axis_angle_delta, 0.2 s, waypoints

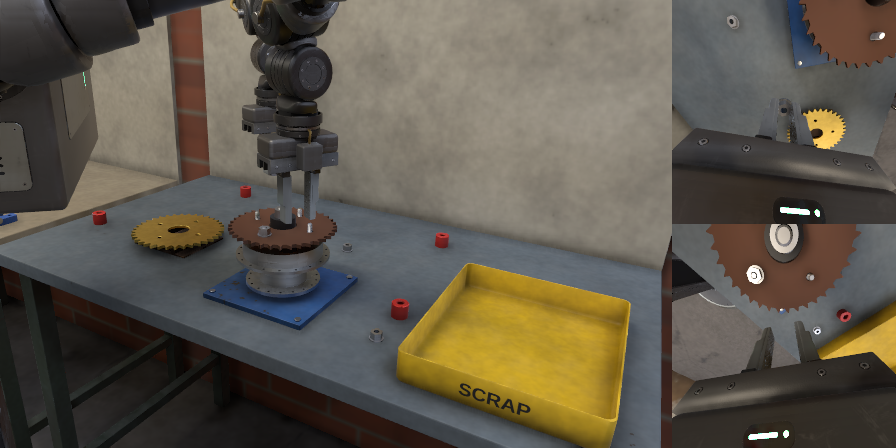R 424 -33 184, 0 0 -100, 97 25 0, 30. L 438 240 181, 0 -1 -100, -94 -35 1, 16. Base. Camera 245 -795 471, 28 89 -36, 96 -29 3

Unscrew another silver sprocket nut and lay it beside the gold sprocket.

right position: -2.7 3.8 0.1; rotation: 0.30 0.43 0.85 0.6
left position: -0.8 3.6 -4.5; rotation: 0.05 0.01 -1.00 9.5; gripper: 0.0
base: 0.1 0.0 -0.1
